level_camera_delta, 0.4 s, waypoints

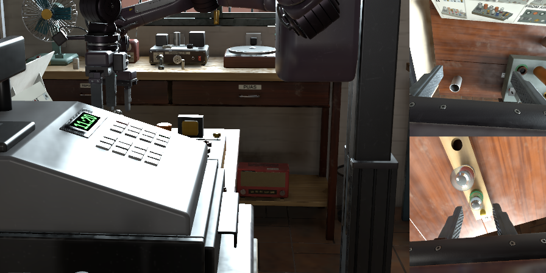R -278 460 2116, 0 100 -1, -94 1 33, 47. L -210 297 1370, 0 100 0, 9 0 100, 110. Base. Camera 561, 0 26 97, 100 0 0

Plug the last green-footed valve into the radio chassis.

R502553499 L500500500500500500500 B500500500
